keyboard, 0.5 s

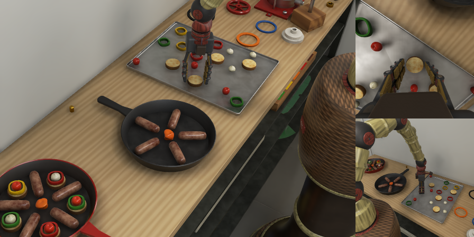R 150 1192 1494, 0 100 -1, -100 0 -8, 62. Base. Camera 1226, 5 68 73, 100 -7 0

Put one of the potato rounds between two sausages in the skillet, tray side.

> x15
